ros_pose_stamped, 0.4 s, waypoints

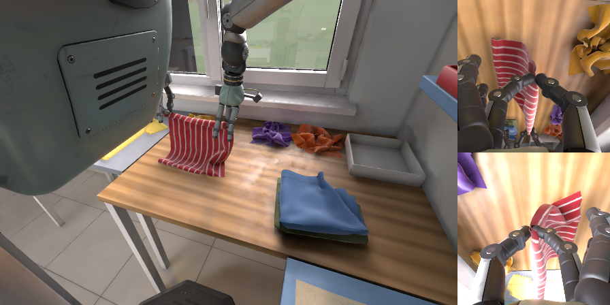R 522 -56 142, 2 9 -100, -100 2 -1, 0, tips 0 -11 146, 23 77 145, 0 5 148, -23 89 140. L 524 197 171, 0 -11 -99, 100 -2 0, 0, tips 0 11 145, 23 -78 145, 0 -5 147, -23 -77 145. Base. Camera -86 -279 482, 76 30 -58, 33 -94 -5
right_pose: {position: {x: 0.5216, y: -0.0559, z: 0.1423}, orientation: {x: -0.699, y: 0.713, z: 0.027, w: 0.038}}
right_gripper: {position: 0.0000}
right_thumb: {thumb_x: 0.0000, thumb_y: -0.0115, thumb_z: 0.1457}
right_index: {index_x: 0.0230, index_y: 0.0773, index_z: 0.1450}
right_middle: {middle_x: 0.0000, middle_y: 0.0048, middle_z: 0.1477}
right_ring: {ring_x: -0.0230, ring_y: 0.0887, ring_z: 0.1402}
left_pose: {position: {x: 0.5240, y: 0.1967, z: 0.1708}, orientation: {x: 0.715, y: 0.697, z: -0.038, w: 0.038}}
left_gripper: {position: 0.0000}
left_thumb: {thumb_x: 0.0000, thumb_y: 0.0110, thumb_z: 0.1454}
left_index: {index_x: 0.0230, index_y: -0.0779, index_z: 0.1452}
left_middle: {middle_x: 0.0000, middle_y: -0.0053, middle_z: 0.1467}
left_ring: {ring_x: -0.0230, ring_y: -0.0774, ring_z: 0.1454}
base: {forward: 0.0000, left: 0.0000, turn_left: 0.000}

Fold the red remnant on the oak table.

right_pose: {position: {x: 0.5511, y: -0.0579, z: 0.1668}, orientation: {x: -0.699, y: 0.713, z: 0.028, w: 0.038}}
right_thumb: {thumb_x: 0.0000, thumb_y: 0.0204, thumb_z: 0.1254}
right_index: {index_x: 0.0230, index_y: 0.0777, index_z: 0.1451}
right_middle: {middle_x: 0.0000, middle_y: -0.0406, middle_z: 0.1102}
right_ring: {ring_x: -0.0230, ring_y: 0.0898, ring_z: 0.1396}
left_pose: {position: {x: 0.5538, y: 0.1958, z: 0.1897}, orientation: {x: 0.714, y: 0.698, z: -0.038, w: 0.038}}
left_thumb: {thumb_x: 0.0000, thumb_y: -0.0206, thumb_z: 0.1257}
left_index: {index_x: 0.0230, index_y: -0.0782, index_z: 0.1453}
left_middle: {middle_x: 0.0000, middle_y: 0.0382, middle_z: 0.1123}
left_ring: {ring_x: -0.0230, ring_y: -0.0772, ring_z: 0.1446}
base: {forward: -0.0001, left: 0.0000, turn_left: 0.000}
